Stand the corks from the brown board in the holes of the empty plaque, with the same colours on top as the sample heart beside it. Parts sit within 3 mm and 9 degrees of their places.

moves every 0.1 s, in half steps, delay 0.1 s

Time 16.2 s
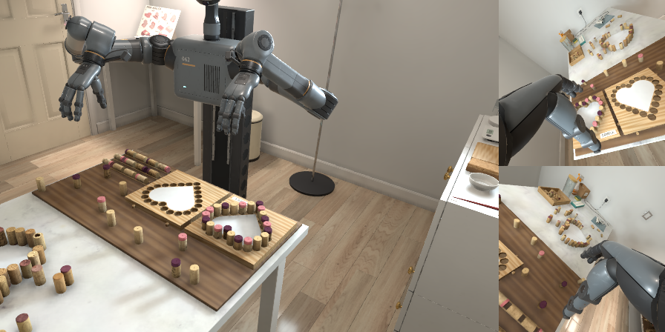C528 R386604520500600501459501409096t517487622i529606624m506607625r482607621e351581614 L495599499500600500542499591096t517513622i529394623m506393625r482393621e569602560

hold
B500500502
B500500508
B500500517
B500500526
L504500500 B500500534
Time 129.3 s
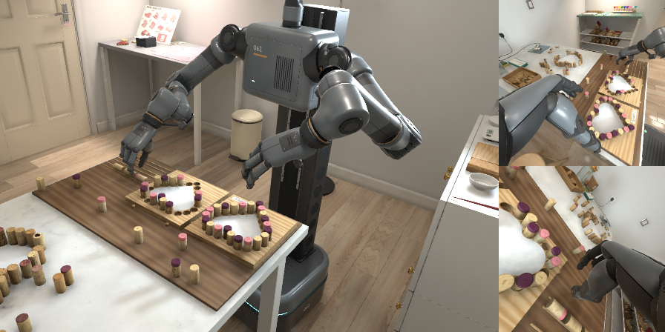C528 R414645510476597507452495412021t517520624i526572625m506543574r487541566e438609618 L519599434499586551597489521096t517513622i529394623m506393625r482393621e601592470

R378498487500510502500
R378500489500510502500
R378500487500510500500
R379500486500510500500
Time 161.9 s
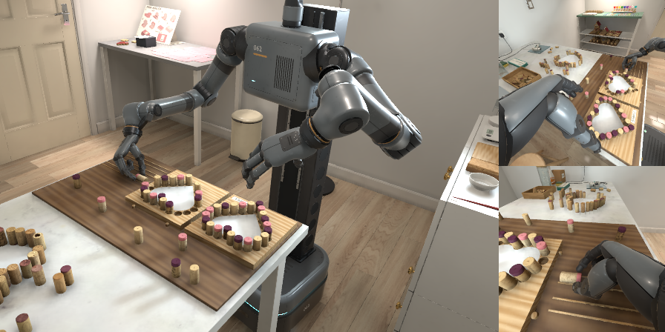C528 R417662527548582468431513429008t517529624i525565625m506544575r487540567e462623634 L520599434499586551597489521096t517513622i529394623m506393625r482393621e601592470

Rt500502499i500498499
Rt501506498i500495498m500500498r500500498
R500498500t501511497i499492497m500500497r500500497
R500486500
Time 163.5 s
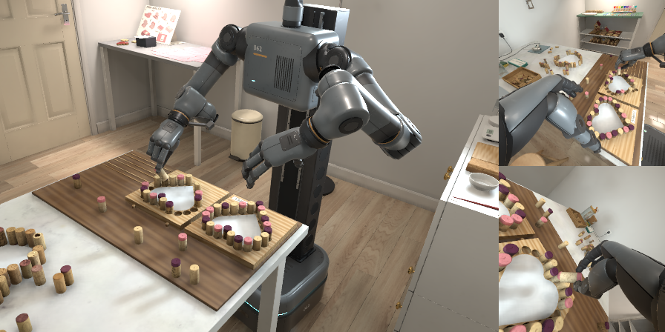C528 R446635491455588486484477404006t516531623i525563625m506544564r487542557e449620605 L520599434499586550597489521096t517513622i529394623m506393625r482393621e601592470

R575508424508470568500
R567516436507474560500
R552524449508478547500
R531526470505486528500
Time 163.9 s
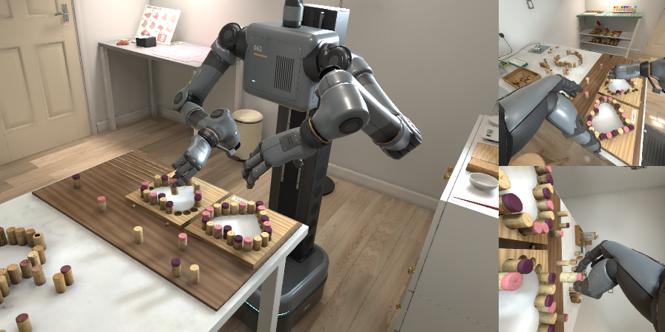C528 R459638476424561479513483402006t516531623i525563625m506545564r486542557e451619588 L520599434499586551597489521096t517513622i529394623m506393625r482393621e601592470

R512522486501492512500
R502514498 L498498500
hold
hold
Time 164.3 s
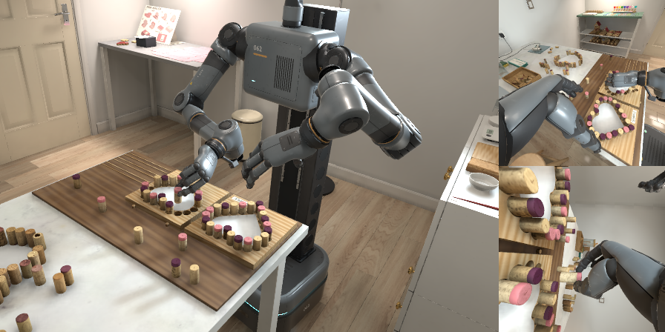C528 R461641475421557476518484403006t516531623i525563625m506545564r486542557e451619587 L519599434499586550597489521096t517513622i529394623m506393625r482393621e601591470

R500500500
R500502500498500498500
R497508504493500495500
R493516509489500493500 L500500502
R495532507491500495500
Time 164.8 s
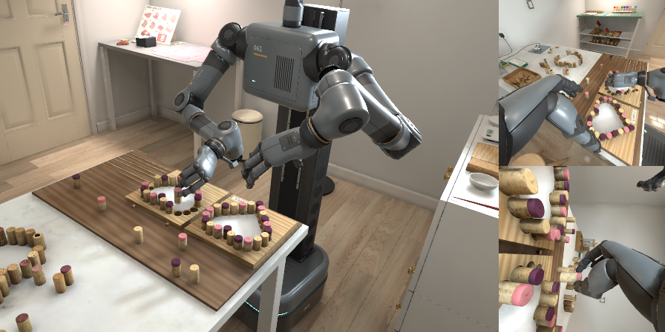C528 R461642475423558475517481403006t516531623i525563625m506545564r486542557e451620590 L519599434499586551597489521096t517513622i529394623m506393625r482393621e601592470

R498546502e503504506
R500540500
R500522498t503510497
R502516500
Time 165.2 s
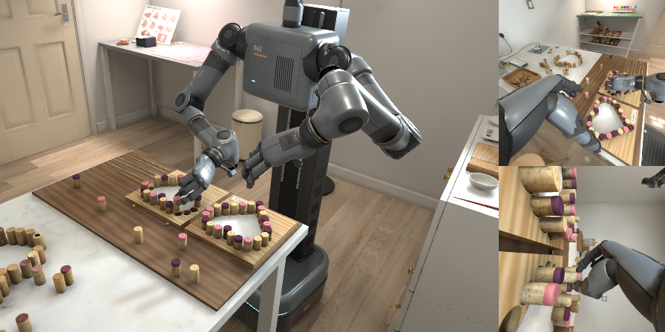C528 R460650476424559473517478404006t516531623i525563625m506545564r486542557e452621591 L519599434499586551597489521096t517513622i529394623m506393625r482393621e601592470

R500514500
R500516500
R500516500
R500510500
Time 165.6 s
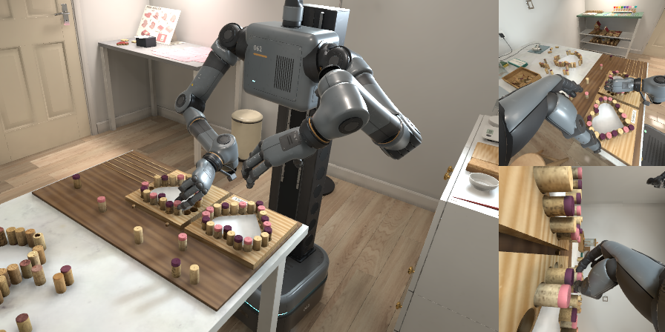C528 R460654476424559473517478404006t516531623i525563625m506545564r486542557e453621591 L519599434499586551597489521096t517513622i529394623m506393625r482393621e601592470

hold
hold
Rt502505499i500495499
R500498500t500499500i500499500
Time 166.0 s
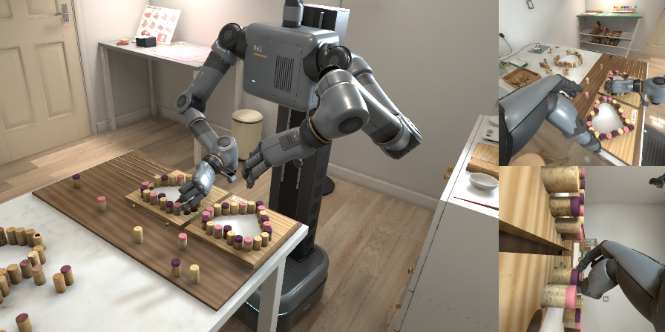C528 R460654476424559473517478404006t516531623i525563625m506545564r486542557e453621591 L520599434499586551597489521096t517513622i529394623m506393625r482393621e601592470

Ri500501500
R500496500t500498500i500502500
Rt500498500i500502500
R500494500t500497500i500503500
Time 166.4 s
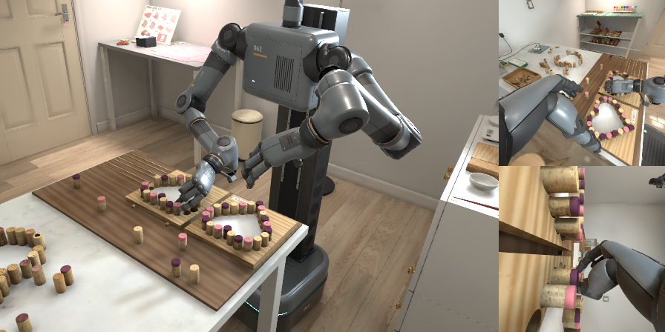C528 R460654475424559473517478404009t516529623i525565625m506545564r486542557e453621591 L520599434499586551597489521096t517513622i529394623m506393625r482393621e601592470

R500482500t500495500i500504500m500499504r500499504
R498468498500500498500t501497500i500502500m500499507r500498506
R488454487503500492500t501494500i501505500m500498508r500498508
R477446473508500483500m500500506
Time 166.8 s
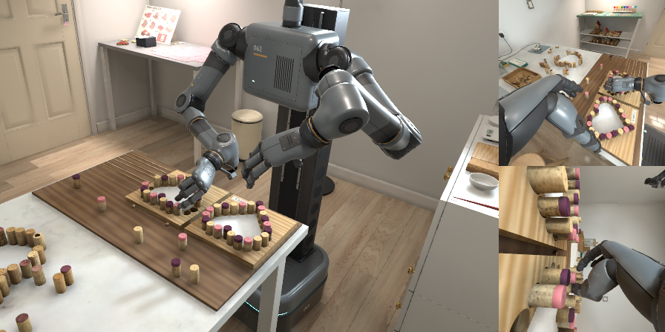C528 R460649475425560473517478404015t516525623i525568625m506544569r487541561e452620590 L520599434499586551597489521096t517513622i529394623m506393625r482393621e601592470

R456460449514500468500m500500504r500500504e479470458
R439482429519498455500m500501503e475460443
R427492416522498447500e477450430
R427498414522498445500r500500501e484442421
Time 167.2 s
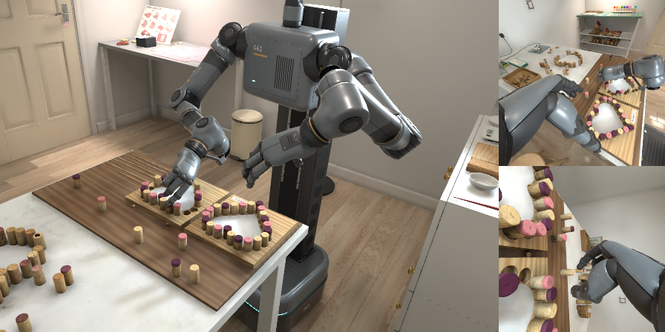C528 R450643463443580481512486402020t517521623i526572625m506544574r487540566e447612578 L520599434499586550597489521096t517513622i529394623m506393625r482393621e601592470

R436512423518498451500
R450528440516498462500
R467532464509500475500
R486528484503500488500
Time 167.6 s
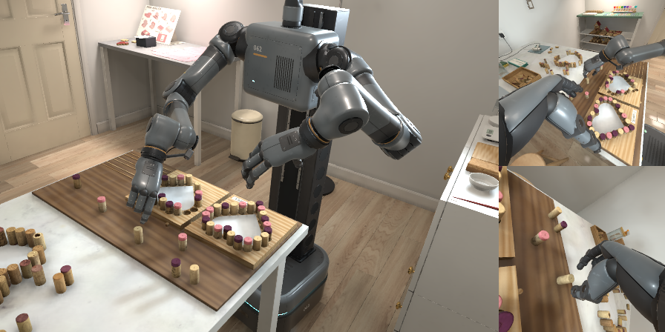C528 R438647448473596493510496401021t517521623i526572625m506544575r487540567e448602563 L519599434499586550597489521096t517513622i529394623m506393625r482393621e601592470

R496518497
hold
hold
hold
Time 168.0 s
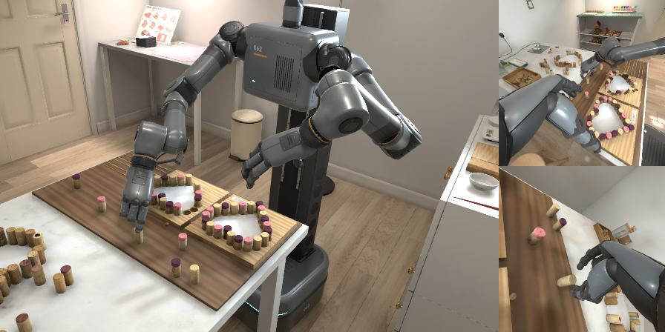C528 R437650447476597493510496401021t517521623i526572625m506544575r487540567e449602563 L520599434499586551597489521096t517513622i529394623m506393625r482393621e601592470

R498508500
R496514500500502502500t500503500i500497500
R498518502t500505500i500495500
R500520502
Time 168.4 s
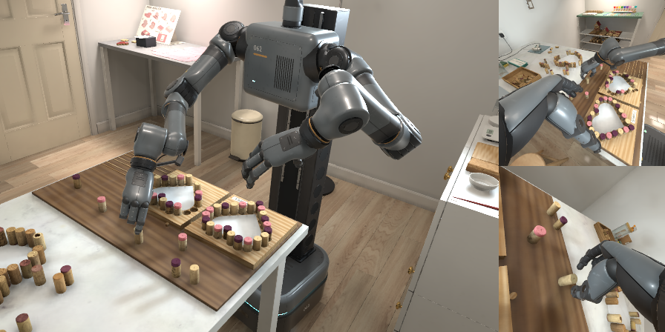C528 R436652447475597494509496401019t517522623i526571625m506544575r487540567e449602563 L519599434499586551597489521096t517513622i529394623m506393625r482393621e601592470

R500518500t500504500i500495500
R500514500t500504500i500495500
Ri500495500
Rt500504500i500495500
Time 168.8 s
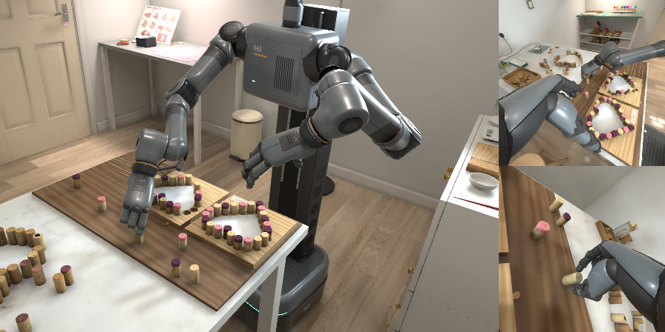C528 R437656447475597494509496400011t517527624i525564625m506544575r487540567e450603562 L519599434499586551597489521096t517513622i529394623m506393625r482393621e601592470

Rt500504500i500497500
Rt500502499i500497499
R500498500t501506498i500493497m500500498r500500498
R502484502t501509497i499490496m500500497r500500497
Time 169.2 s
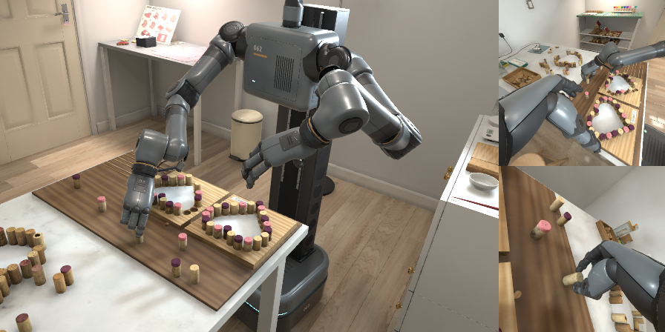C528 R437656447475597494509496400009t516528624i525562625m506544575r487540567e450603563 L520599434499586551597489521096t517513622i529394623m506393625r482393621e601592470

R507466509
R523440525t502510498m500500497r500500497
R542424545m500500497r500500497
R558428561m500500497
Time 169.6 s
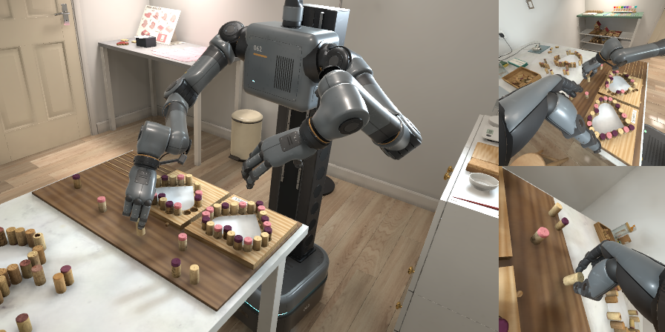C528 R440646451475597493509496401007t516529623i525561624m506544571r487540563e446604568 L519599434499586551597489521096t517513622i529394623m506393625r482393621e601592470

R569446572m500500497r500500497e480518551
R572472576
R571492574m500500497r500500497
R562510565
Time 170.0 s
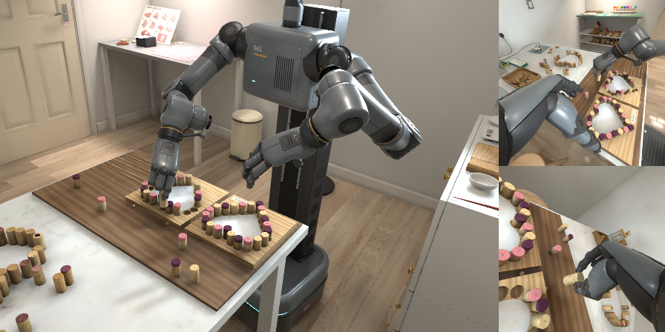C528 R455636466474596493509495401007t516529623i525561624m506544568r487540560e444610580 L520599434499586551597489521096t517513622i529394623m506393625r482393621e601592470

R551520552m500500497r500501498
R532524534
R514522514
R504514503t503509498m500501498r500501499
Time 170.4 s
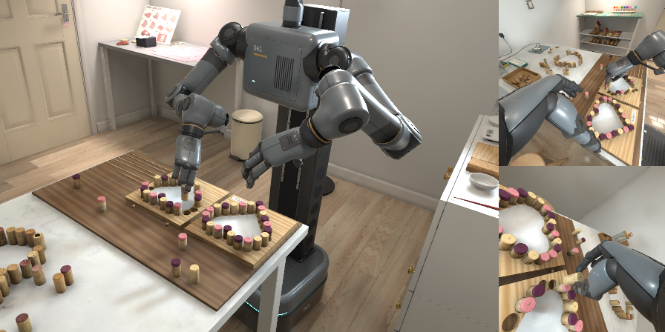C528 R464640476475596493509495401007t516529623i525561624m506544565r487541557e446614585 L520599434499586551597489521096t517513622i529394623m506393625r482393621e601592470

hold
hold
hold
R500508500
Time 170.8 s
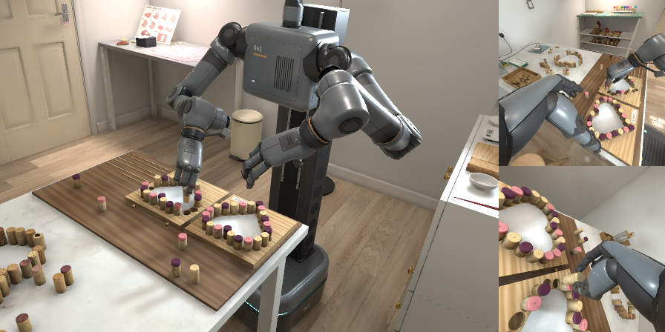C528 R465641476475597494509496400008t516529623i525561624m506545563r487542557e446614586 L520599434499586551597489521096t517513622i529394623m506393625r482393621e601592470

R498518500
R498532500
R500542500
R500536500
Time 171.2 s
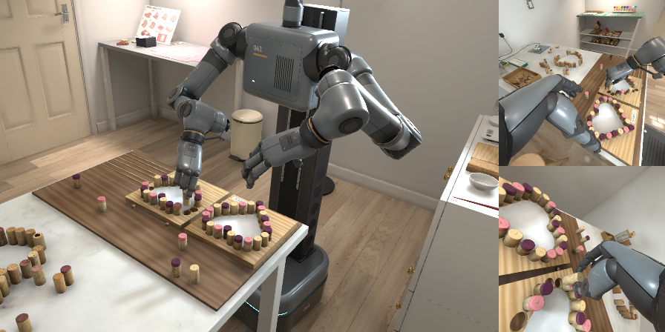C528 R464647476475597494509496400008t516529623i525561624m506545563r487542557e447616587 L520599434499586551597489521096t517513622i529394623m506393625r482393621e601592470

R500522500
R500514500
R500512500
R500510500
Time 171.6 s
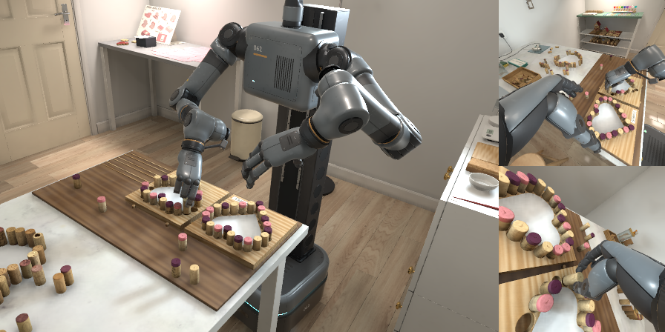C528 R464652476475597494509496400008t516529623i525561624m506545563r487542557e448617588 L520599434499586551597489521096t517513622i529394623m506393625r482393621e601592470

R500508500
hold
hold
R498516502t504513496i499489496m500500501
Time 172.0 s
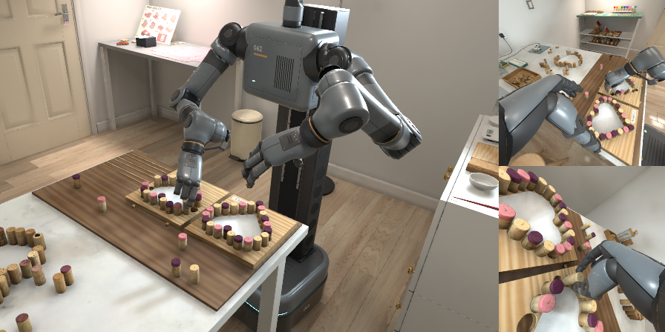C528 R464652476475596493509496401007t516529623i525561624m506545563r487542557e448617588 L520599434499586550597489521096t517513622i529394623m506393625r482393621e601592470

R498526504t504522493i498480492m500500502r500500501
R499532506t506530488i498472487m500500501
R499532506
R497532504i498472486r500501499
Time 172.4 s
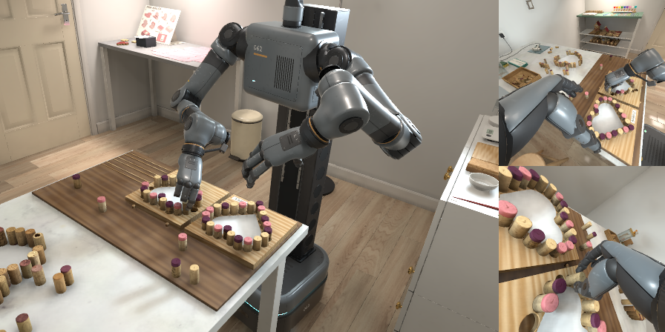C528 R465654476475596492509495401006t515531622i525561624m506545564r487542557e449618589 L520599434499586550597489521096t517513622i529394623m506393625r482393621e601592470

Rt506528489m500500499 L498502496
R495526505
hold
hold
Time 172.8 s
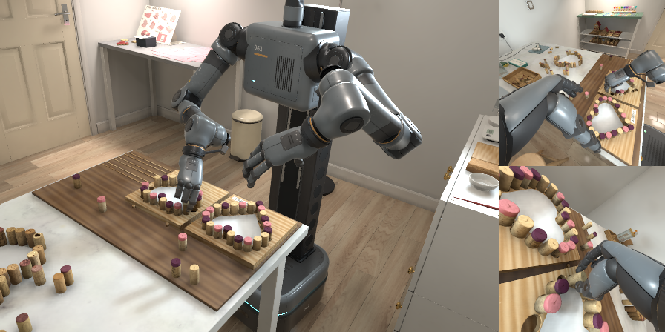C528 R465655476475596492509494401004t513532622i525561624m506545563r486543556e449618589 L520599434498586550597489521096t517513622i529394623m506393625r482393621e601592470

R493526509 L496500498
R493528511
R493530511504500502500
R494530513
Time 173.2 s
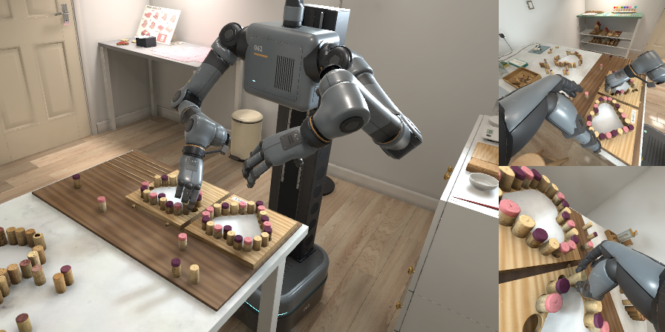C528 R465655476475596492509494401004t512533622i525561624m506545563r486543556e449618589 L520599434498586550597489521096t517513622i529394623m506393625r482393621e601592470

hold
hold
hold
R489530511
